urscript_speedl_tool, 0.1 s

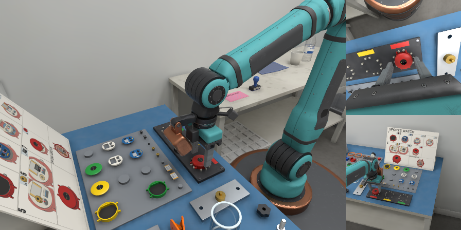R 70 458 499, -2 100 1, 48 2 -88, 56. Camera 1302, -2 53 85, 100 3 0

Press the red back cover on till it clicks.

speedl(in_tool([0.000, 0.000, 0.020, 0.00, 0.00, 0.00]), a=5)
rq_move(217)
